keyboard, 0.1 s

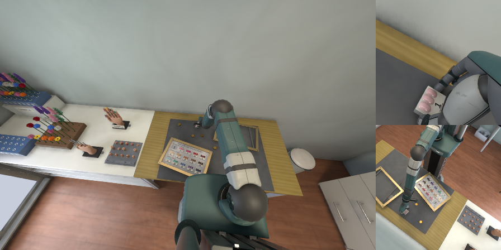R 91 943 644, -25 97 6, 22 0 98, 27, tips 15 18 124, 15 75 126, 7 44 74. Base. Camera 967, 0 83 56, 100 0 0

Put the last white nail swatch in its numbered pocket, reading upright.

> d1 i3 e6 j5 x16 thumb 1 4 -1 index 1 -3 -1 middle 0 0 -2
